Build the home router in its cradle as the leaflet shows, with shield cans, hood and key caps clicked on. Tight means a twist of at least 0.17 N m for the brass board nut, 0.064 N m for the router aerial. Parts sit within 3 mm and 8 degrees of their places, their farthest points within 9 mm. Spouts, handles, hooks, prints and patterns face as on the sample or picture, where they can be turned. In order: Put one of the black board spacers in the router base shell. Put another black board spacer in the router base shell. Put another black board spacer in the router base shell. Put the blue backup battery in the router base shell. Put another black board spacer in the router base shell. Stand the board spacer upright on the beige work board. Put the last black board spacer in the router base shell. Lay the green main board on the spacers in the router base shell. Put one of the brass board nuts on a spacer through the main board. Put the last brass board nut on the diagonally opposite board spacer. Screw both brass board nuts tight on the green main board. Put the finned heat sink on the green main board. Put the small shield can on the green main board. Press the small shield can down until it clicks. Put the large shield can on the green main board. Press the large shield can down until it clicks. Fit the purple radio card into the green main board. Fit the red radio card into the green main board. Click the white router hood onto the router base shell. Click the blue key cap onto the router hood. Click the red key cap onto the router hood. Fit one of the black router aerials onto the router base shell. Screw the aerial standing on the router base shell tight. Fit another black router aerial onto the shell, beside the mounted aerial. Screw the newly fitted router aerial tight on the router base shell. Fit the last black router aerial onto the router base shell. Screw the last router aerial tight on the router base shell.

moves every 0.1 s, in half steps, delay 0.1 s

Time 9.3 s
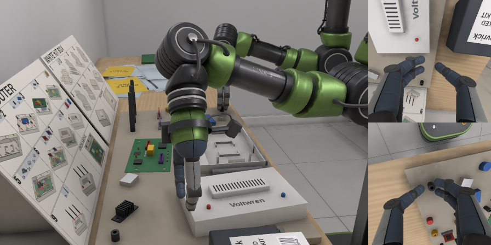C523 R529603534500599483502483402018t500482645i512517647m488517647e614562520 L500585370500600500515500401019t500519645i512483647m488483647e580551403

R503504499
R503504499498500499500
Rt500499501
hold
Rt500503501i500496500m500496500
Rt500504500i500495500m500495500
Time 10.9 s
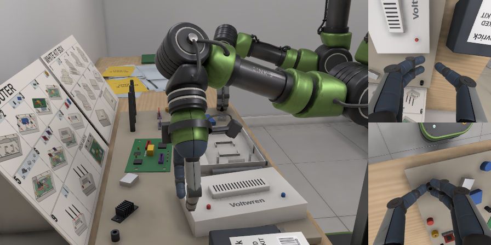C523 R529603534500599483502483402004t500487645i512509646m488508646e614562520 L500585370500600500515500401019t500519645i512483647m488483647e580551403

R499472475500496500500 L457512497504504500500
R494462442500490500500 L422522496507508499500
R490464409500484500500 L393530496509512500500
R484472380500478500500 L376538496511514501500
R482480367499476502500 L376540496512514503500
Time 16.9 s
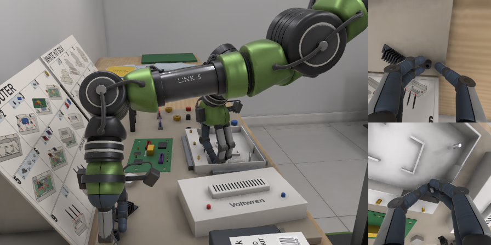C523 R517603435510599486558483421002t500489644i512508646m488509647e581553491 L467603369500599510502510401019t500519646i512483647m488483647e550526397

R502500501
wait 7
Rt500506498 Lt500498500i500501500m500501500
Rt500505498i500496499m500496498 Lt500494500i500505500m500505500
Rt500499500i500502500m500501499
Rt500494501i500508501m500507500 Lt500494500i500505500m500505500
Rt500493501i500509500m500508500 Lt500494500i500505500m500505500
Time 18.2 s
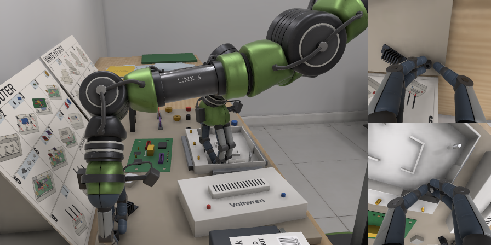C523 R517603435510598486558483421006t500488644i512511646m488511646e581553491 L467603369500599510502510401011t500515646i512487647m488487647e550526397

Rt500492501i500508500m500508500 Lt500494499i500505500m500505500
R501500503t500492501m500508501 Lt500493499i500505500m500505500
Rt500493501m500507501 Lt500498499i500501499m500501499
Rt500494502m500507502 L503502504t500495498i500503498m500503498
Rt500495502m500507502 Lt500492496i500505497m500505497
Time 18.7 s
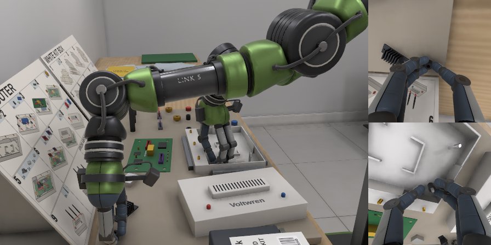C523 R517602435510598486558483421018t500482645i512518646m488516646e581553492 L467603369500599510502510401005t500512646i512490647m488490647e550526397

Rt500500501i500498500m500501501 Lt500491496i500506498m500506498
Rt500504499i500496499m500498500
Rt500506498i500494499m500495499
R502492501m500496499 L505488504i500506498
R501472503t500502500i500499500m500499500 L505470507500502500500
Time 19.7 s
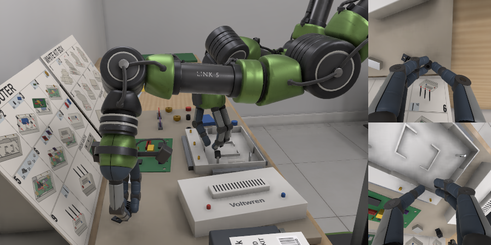C523 R514594444510599488571484431019t500482645i512517646m488519647e583555495 L474594376501600509487509401003t500511645i512490647m488490647e559537401

R459494622504436506500m500499500 L593490589498556499500
R459500622504436506500 L593496589498556499500
R460500621504436506500 L594498587500556500500
R462502617505438504500 L594498587500556500500
R464506613503440504500 L594498587501556498500
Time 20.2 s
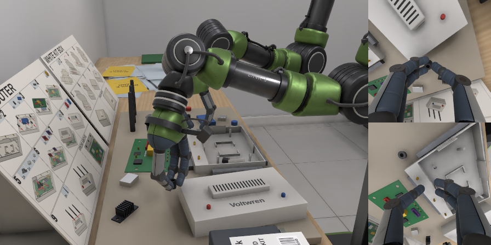C523 R504593472511599496596489476019t500481645i512517646m488518647e589559510 L496592396504600506445507417003t500511645i512490647m488490647e587555410

R470516594504448502500 L593498589499556497500
R477522571501462503500 L593498589501556498500
R487522540502478501500 L593498589501556498500
R495514520502490501500 L594498587501556498500
L592498586502556496500t500493498m500506497
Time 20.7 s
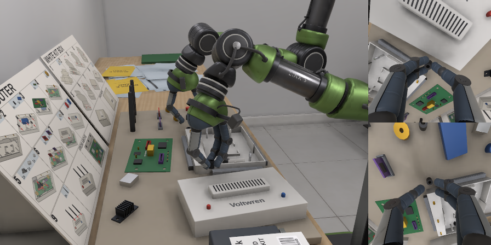C523 R499597487511599500599489502019t500481645i512517646m488518647e590560514 L515591416507600503416508447003t500511645i512490647m488490647e608561413

L592498586502556496500
L587500582504552497500
L580502574504548497500
L565506560504538497500
L549510546504528497500
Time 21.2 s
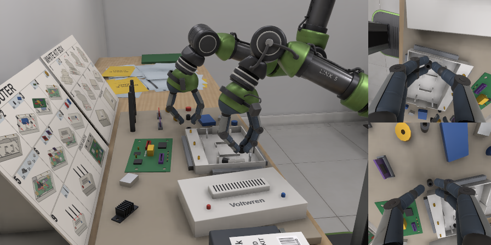C523 R499597487510599500599490502019t500481645i512517646m488518647e590560514 L533592433510600501402510482003t500511646i512490646m488491646e623562411

L531510528503518499500
L515506514501508498500
hold
hold
hold
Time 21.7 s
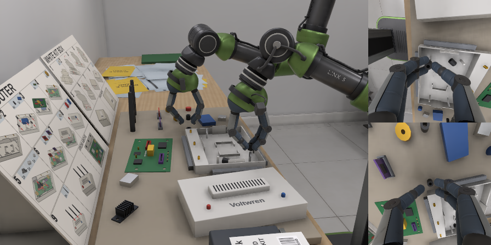C523 R499597487510599500599490502019t500481645i512517646m488518647e590560514 L537593437511599501401511489003t500511646i512490646m488491646e626562410

hold
hold
R503498499
R504498497
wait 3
L503500499
R500504500 L503504499
R500508500 L503508499
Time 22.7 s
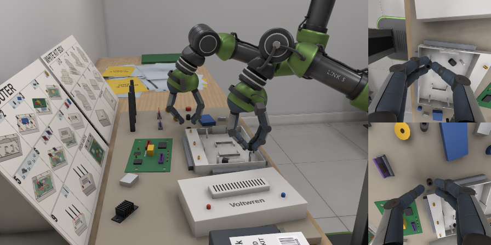C523 R499597487510599500599490502019t500481645i512517646m488518647e590560514 L537593436511599501401511489003t500511646i512490646m488491646e626562410

R500512500 L503510499501500503500
R503512499 L502510501
R503512499 L502512501
R503512499 L502512501500500500500
R502512501 L503512499
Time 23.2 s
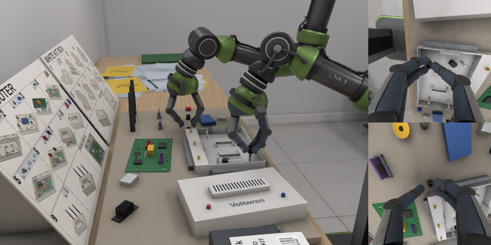C523 R499599486510599500599490502019t500481645i512517646m488518647e591560514 L537596436510599501401510489003t500511646i512490646m488491646e627562409

R502512501 L503512499
R502512501 L502512501
R502510501 L502512501
R502510501 L502512501
R500510500 L503512499i500507497m500505498
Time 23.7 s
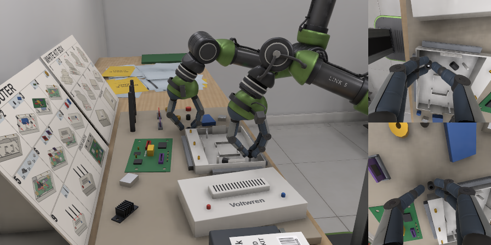C523 R499602486510599500599490502019t500481645i512517646m488518647e591560514 L537598436510599501401510489003t500511646i512490646m488491646e628562409

R502496501 L502498501
hold
hold
R503498499
hold
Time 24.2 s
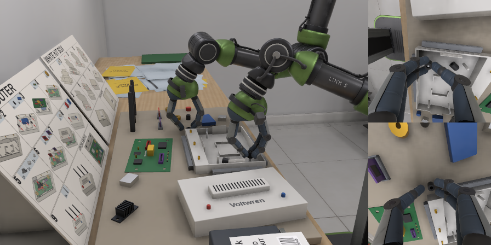C523 R499602487510599500599490502019t500481645i512517646m488518647e591560514 L537598436510599501401510489003t500511646i512491646m488491646e628562409

hold
L501500498
L503504499
L503508499
L502512501
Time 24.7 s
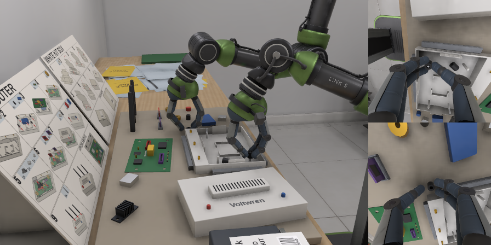C523 R499602486510599500599490502019t500481645i512517646m488518647e591560514 L537599436510599501401510489003t500511646i512491646m488491646e628562409

L502514501
L502514501
L503514499
L503514499
L503514499
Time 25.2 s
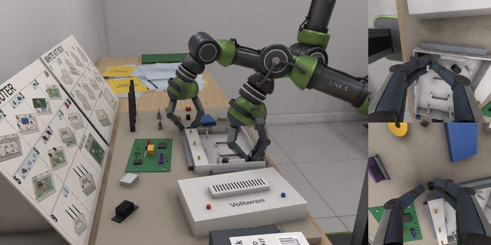C523 R499602486510599500599490502019t500481645i512517646m488518647e591560514 L537602436510599501401510489003t500511646i512491646m488491646e628562409

hold
hold
hold
R500504500
R500508500
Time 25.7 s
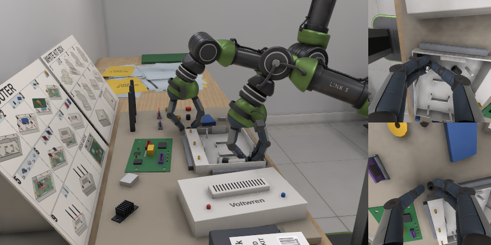C523 R499602486510599500599490502019t500481645i512517646m488518647e591560514 L537603436510600501401510489003t500510645i512491646m488490646e629562409

R501508498
R503504499
hold
hold
hold
L502500501500500500500
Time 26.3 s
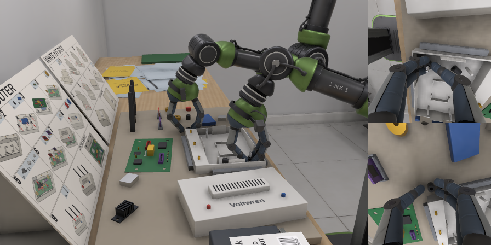C523 R499603486510599500599490502019t500481645i512517646m488518647e591560514 L537603436510600501401510489003t500510645i512491646m488490646e629562409

hold
hold
hold
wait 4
Rm500499500 Lt500494498m500505499
Rt500505500i500496500m500495500 Lt500497499i500503499m500502500
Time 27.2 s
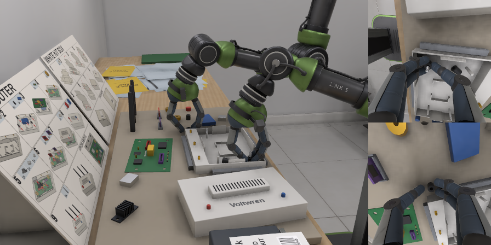C523 R499603486510599500599490502019t500481645i512517646m488518647e592560514 L537603436510600501401510489003t500511645i512491646m488490646e629562408

Lt500501500i500499500m500500499
Rt500505500i500495500m500495500 Lt500502500i500498500m500499499
Rt500505500i500495500m500495500 Lt500503500i500497500m500497500
Rt500505500i500495500m500495500 Lt500503500i500497500m500497500
Rt500499500i500495500m500498500 Lt500503500i500497500m500497500
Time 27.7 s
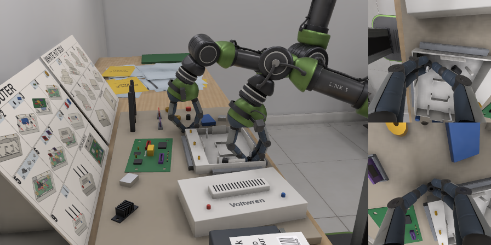C523 R499603486510599500599490502007t500488646i512512647m488512647e592560514 L537602436510600501401510489007t500513645i512489646m488488646e629562409

Rt500499500i500495500m500500499 L503500499t500503500i500497500m500497500
Ri500494499
Rt500503499i500499499m500498499 Li500497501m500496501
Rt500506498i500497498m500495499 Li500497501
Lt500501501i500496501
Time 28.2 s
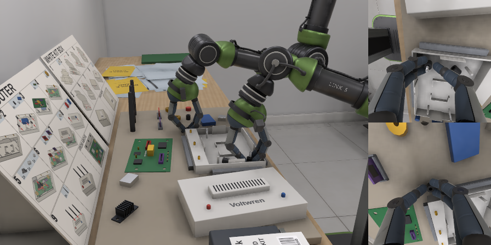C523 R499603486510599500599490502005t500487646i512509647m488511646e592560514 L537602436510599501401510489011t500515645i512487646m488487646e628562409

Rt500504498m500496499 Lm500496501
R503488499t500505498 L503492499
R504472500t500506498m500495499 L503478499m500496501
R523456493i500496498 L500458487499498502500i500497501
R551448482 L493436468499492506500i500500501m500500501
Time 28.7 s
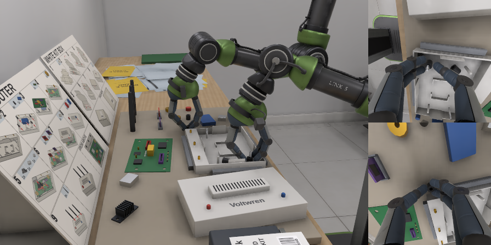C523 R500600486510599500599490502004t500488645i512509647m488510647e592560514 L537599436510600501401510489015t500516646i512484647m488484646e628562409

R585454470 L490426447497486510500i500501500m500502500
R608464461 L485426433497484512500
R615476459m500495498 L487440434497484512500
R607484462t500507497i500495498m500495497 L487460443497486510500
R584492472i500494498m500494497 L491478463498490508500
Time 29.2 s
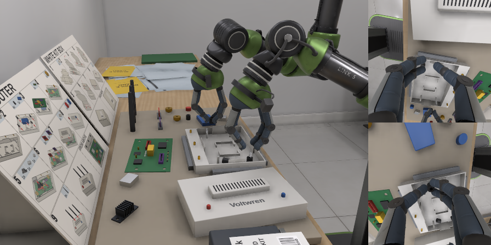C523 R521592479510600500599490502004t500488645i512509646m488510647e605562518 L534586423502600501402502478014t500516646i512485647m488485647e628562410

R560502480 L496492480
R536508489499500497500
R519508493
Rt500504498i500496498m500497499
hold
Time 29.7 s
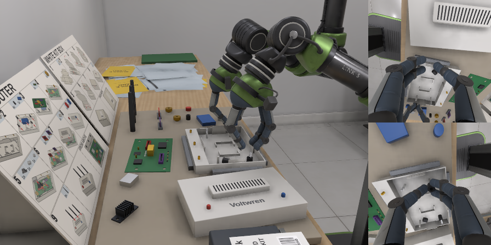C523 R529593476511599500599489502003t500489645i512509646m488509646e610562521 L533585421500600500403500476014t500516646i512485647m488485647e629562410

hold
Ri500496499
R502500501
R501502503
R503506504
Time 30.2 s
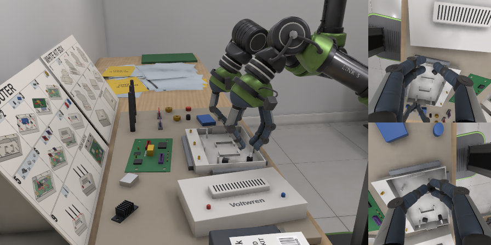C523 R529593476511599500599489502003t500489645i512509647m488509646e610562521 L533585421500600500403500476014t500516646i512485647m488485647e629562410

R504510502
R502512501
R503512499
R502512501
R502512501
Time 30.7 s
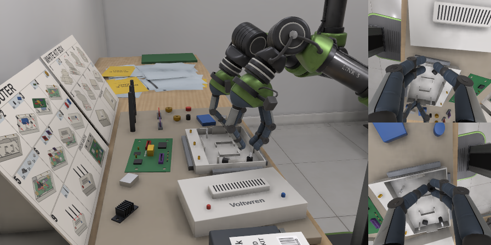C523 R529596476511599500599489502003t500489645i512509647m488509646e610562521 L533585421500600500403500476014t500516646i512485647m488485647e629562410

R502512501
R502512501
R502512501
R502512501
R502512501
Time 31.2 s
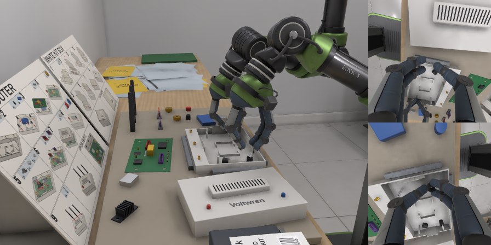C523 R529599476511599500599489502003t500489645i512509647m488509646e611562522 L533585421500600500403500476014t500516646i512485647m488485647e629562410

R502512501
R502512501
R502512501
R502512501
R502512501
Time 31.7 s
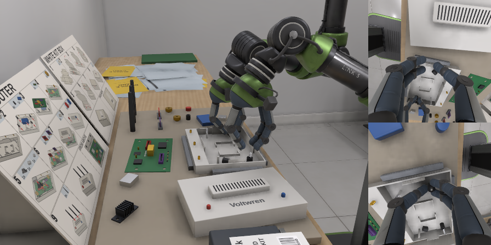C523 R529601476511599500599489502003t500489645i512509647m488509646e611562522 L533585421500600500403500476014t500516646i512485647m488485647e629562410

R502508501
R502504501
hold
hold
Rm500497499 Lt500504500i500496500m500495500
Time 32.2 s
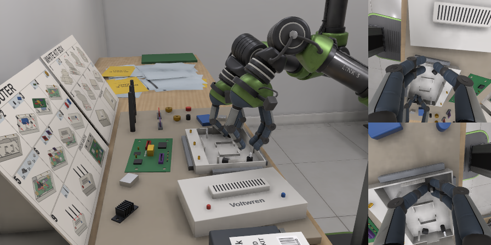C523 R529603476511599500599489502003t500489645i512509647m488509646e612562522 L533585421500600500403500476014t500516646i512485647m488485647e629562410

Rt500501500i500499499m500500499 Lt500513500i500487500m500487500
Rt500496500i500505499m500505500 Lt500518500i500482500m500482500
Rt500493501i500508500m500508501
Rt500493501i500508501m500508501 Lt500508499
Rt500494501i500507501m500506501
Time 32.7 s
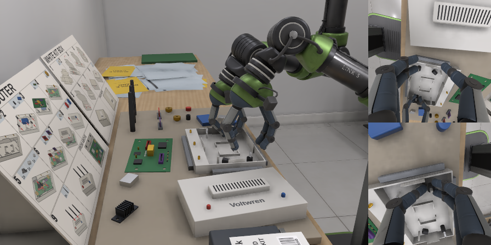C523 R529603476511599500599489502014t500484645i512515646m488515647e612562522 L533585421500600500403500476049t500534646i512467647m488468647e629562410

Rt500494501i500503500m500503500
Ri500501500m500501500 L500498500
hold
Rt500496501
hold
Ri500499500
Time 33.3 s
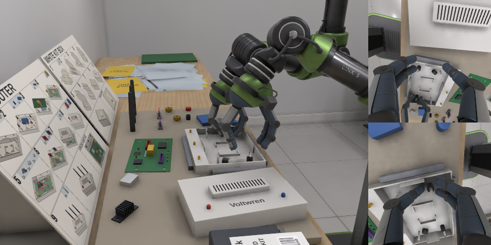C523 R529602476511599500599489502020t500481645i512518647m488518647e612562522 L533585421500600500403500476051t500535645i512466647m488467647e628562410

R500496500 L502498505
R500480504 L499500520
R499462515502504501500 L494504541
R495446547503512504500t500501500 L485508573
R492442582503522504500t500503500 L481512600
R488446614502530505500 L476512619501500498500
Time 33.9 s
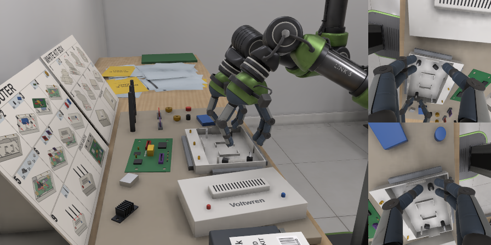C523 R528595482509600500600491497020t500480646i512517647m488518647e612562522 L531586431500600500403500476051t500535645i512466647m488467647e624562410

R485450633503534504500 L475514630
R484452636505536504500 L474512634
R484452636505536504500 L474514634
R485452634504536506500 L474514634501498498500
R485452634504536506500 L474514634
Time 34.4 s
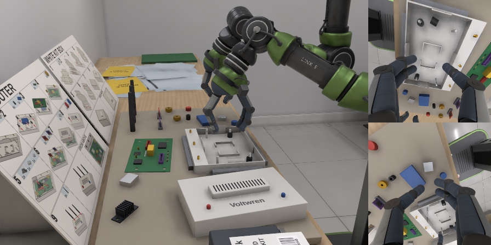C523 R524584511506600499596494471019t500481646i512517647m488518647e615562522 L524589459502600500403501476051t500535645i512466647m488467647e610561419

R485454634505536504500 L474512634
R485454634505536504500 L475512632
R485454634503536504500 L475514632503500499500
R485452634502536505500 L475514632
R484454630502536505500 L475514626
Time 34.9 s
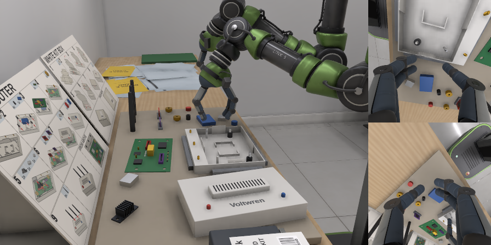C523 R521576537503600499586497449019t500481646i512517647m488518647e610562520 L519592486503600500403503475051t500535645i512466647m488467647e598556432

R486462622502534505500 L477516613
R488474599503528504500 L484518590
R492486572504520502500 L490518564
R497494539 L495510533
R501496516502504501500
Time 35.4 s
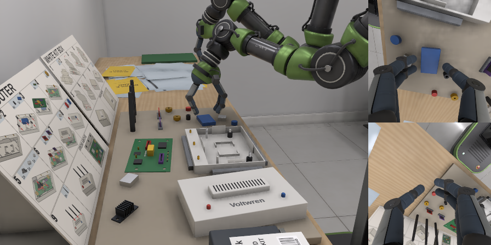C523 R517570559500600500573499432019t500481646i512517647m488518647e599561524 L514596507503600500403503475051t500535645i512466647m488467647e589548447

hold
hold
L501500498501498498500
hold
hold
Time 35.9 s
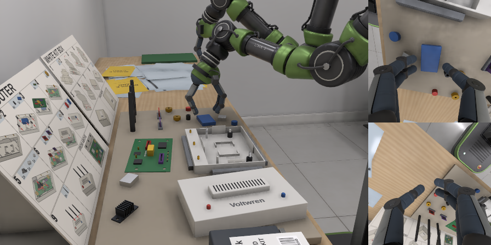C523 R517570561500600500573500431019t500481646i512517647m488518647e598561524 L514597508503600501403503475051t500535645i512466647m488467647e588547448

hold
R502498496 L504498497
hold
L504508497
L503526499499500502500
L503536499
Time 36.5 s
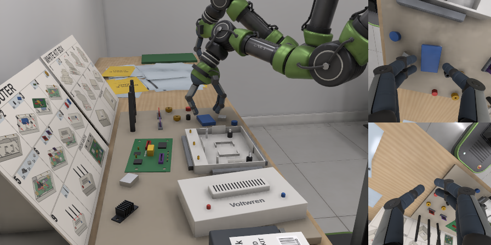C523 R517570560500600500573500431019t500481646i512517647m488518647e598561524 L514597508504600501403504475051t500535645i512466647m488467647e588547448

L503536499
L501524498
hold
hold
hold
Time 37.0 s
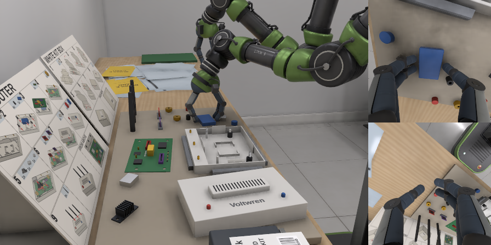C523 R517570560500600500573500431019t500481646i512517647m488518647e598561524 L514603508503600500403503475051t500535645i512466647m488467647e588547448

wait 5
Lt500495500i500505500m500505500
hold
Lt500495500i500505500m500505500
Lt500495500i500505500m500505500
Lt500501500i500506500m500501500
Lt500495499i500504499m500504499
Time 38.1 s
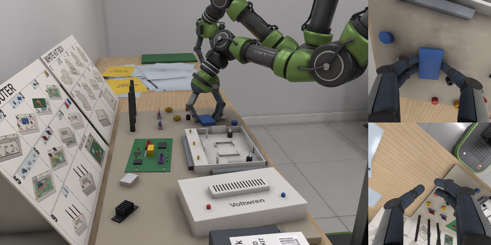C523 R517570560500600500573500431019t500481646i512517647m488518647e598561524 L514603508503600501403503475042t500531646i512472647m488471647e588547448

Lt500487497i500509498m500509498
Lt500479494i500513496m500514496
L502494496i500514496m500515496
L503478495500502500500t500480494i500516495m500516496
L505460485
L510444460502504501500
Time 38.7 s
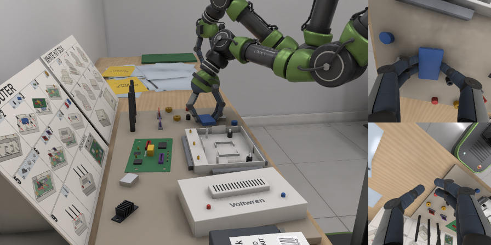C523 R517570560500600500573500431019t500481646i512517647m488518647e598561524 L514603507503600500403503475039t500529645i512472647m488472646e588547448

R501500494500502500500 L516442430500506500500
R496508480500506500500 L522454398500508500500
R488518461498512499500 L527470378500510500500
R476532433496520498500 L528488367500510500500
R466544413494528499500 L529496365500510500500
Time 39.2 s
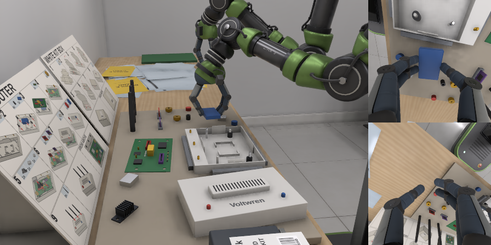C523 R516571558500600500571499429019t500481646i512517647m488518647e598561524 L517593492503600501402503479039t500529645i512472647m488472646e595554437

R459554396495534497500 L529502365500510500500
R456560388493538497500 L529506370500510500500
R456562384493540497500 L526516381498508499500
R458562384493540497500 L521526401498508499500
R458560389493538497500 L514534434
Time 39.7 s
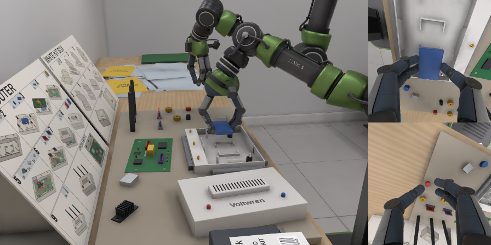C523 R507584534502600494548494413019t500481646i512517647m488518647e593561520 L524594462503600501401503487039t500529645i512472647m488472646e611561418

R462558400495534497500 L509534462
R469550421495526497500 L505522485
R479540446496518498500
R490524471
hold
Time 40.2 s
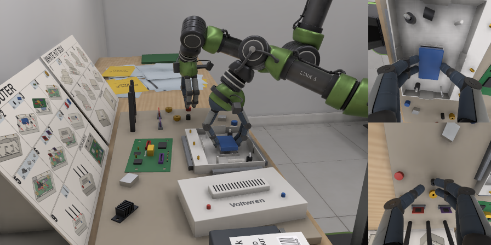C523 R500596516503600491529490405019t500481646i512517647m488518647e586559517 L525599455503600500401503489039t500529645i512472647m488472646e615562415

hold
hold
hold
R503500499 L500500500
R503506499 L502502501
R504510497 L501504503498498499500
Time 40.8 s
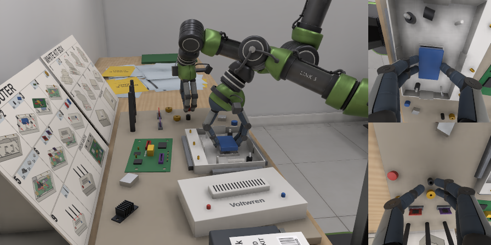C523 R499597515503599490528490405019t500481646i512517647m488518647e586559517 L525600455503600500401503489039t500529645i512472647m488472646e614562415

R504512497 L502506501
R504512497 L500506500
R503512499 L501506498
R503512499 L503506499
R501510498 L503506499
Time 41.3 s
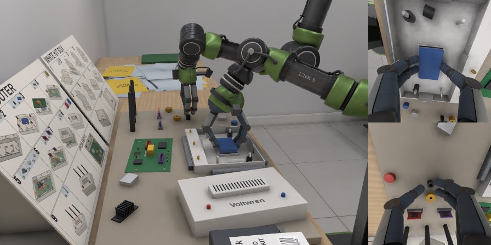C523 R500600514503599490528490405019t500481646i512517647m488518647e587559517 L525601455504600500401504488039t500529645i512472647m488472646e614561415

R501510498 L502508501
R501510498 L502508501
R502512501 L502506501
R502512501 L503508499
R502510501 L503510499
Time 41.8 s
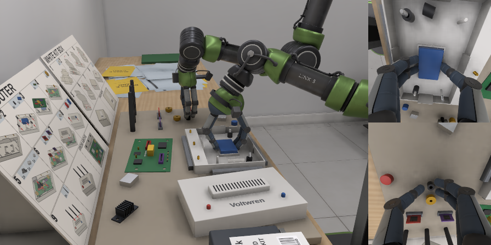C523 R500602514503599490528490405019t500481646i512517647m488518647e587559517 L525602455504600500401503488039t500529645i512472647m488472646e614561415

L503512499
L503512499
hold
R500500500 L503512499
L503512499499500502500
L500500500500500500500
hold
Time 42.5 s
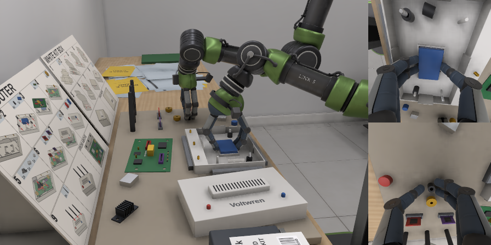C523 R500603514503599490528490405019t500481646i512517647m488518647e587559517 L525603455504600500401504488039t500529645i512472646m488472646e614561415

hold
L503500499499500502500
hold
hold
Rt500503500i500497500m500497500 Lt500483495i500514497m500514497
